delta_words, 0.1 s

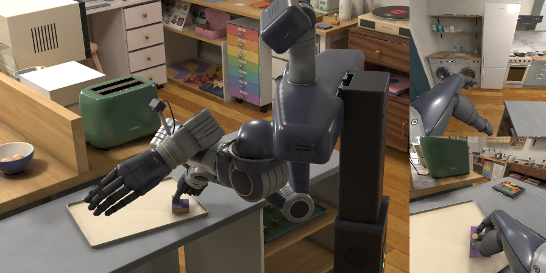R -134 992 1775, -51 85 14, 27 0 96, 4, tips 15 33 124, 16 59 126, 6 44 69, -10 41 61, -21 40 55. L -231 677 1237, -64 74 21, 53 22 82, 96, tips 15 12 123, 21 -106 124, 4 -106 125, -13 -107 122, -28 -104 102. Base. Camera 1038, -2 41 91, 100 5 0

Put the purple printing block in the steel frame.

R right 3 up 23 away 5 tipaway 0 close 4t501512497i501489496m500500497r500500498l500500498 L right 0 tipaway 0 B500500500
